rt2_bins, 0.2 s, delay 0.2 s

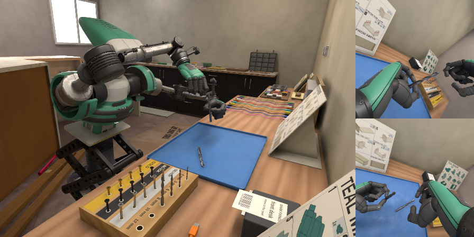R 515 50 234, 10 9 -99, 91 -40 5, 13, tips 17 27 106, 17 67 108, 7 44 74, -10 40 66, -22 39 59. L 546 116 162, -17 -98 -10, -98 17 0, 0, tips 17 -36 107, 19 -55 108, 7 -45 63, -10 -43 56, -22 -42 51. Base. Camera 862 -737 426, -46 83 -32, 87 49 4

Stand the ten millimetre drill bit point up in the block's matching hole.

0 131 133 126 123 128 128 221 128 128 128 128 128 128 128 128 128 128 128 128 128 128 128 128 128 128 128 128 128 255 128 128 128 128 128 128 128 128 128 128 128 128 128 128 128 128 128 128
